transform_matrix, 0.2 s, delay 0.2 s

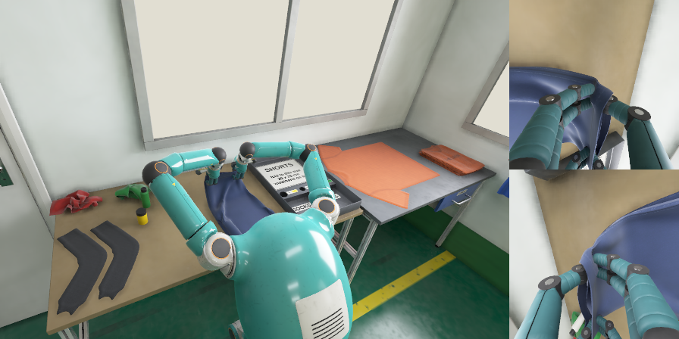R 585 -67 928, 49 0 -87, -87 1 -49, 0, tips 0 -6 142, 12 6 144, -12 7 145. L 589 72 928, 49 -1 -87, 87 -1 49, 0, tips 0 8 144, 12 -7 145, -12 -7 145. Base. Camera -441 450 1727, 71 -44 -55, -48 -88 8
right matrix: -0.012 -0.874 0.486 0.585 -1.000 0.012 -0.003 -0.067 -0.003 -0.486 -0.874 0.928; gripper: 0.000; thumb: 0.000 -0.006 0.142; index: 0.012 0.006 0.144; middle: -0.012 0.007 0.145
left matrix: 0.016 0.871 0.491 0.589 1.000 -0.015 -0.007 0.072 0.001 0.492 -0.871 0.928; gripper: 0.000; thumb: 0.000 0.008 0.144; index: 0.012 -0.007 0.145; middle: -0.012 -0.007 0.145
base: 0.000 0.000 0.000

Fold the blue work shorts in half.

right matrix: -0.012 -0.873 0.487 0.583 -1.000 0.012 -0.003 -0.067 -0.003 -0.487 -0.873 0.928; thumb: 0.000 0.011 0.133; index: 0.012 -0.006 0.138; middle: -0.012 -0.007 0.139
left matrix: 0.016 0.868 0.497 0.588 1.000 -0.016 -0.003 0.072 0.005 0.497 -0.868 0.929; thumb: 0.000 -0.011 0.133; index: 0.012 0.006 0.138; middle: -0.012 0.007 0.138
base: -0.062 0.000 0.000
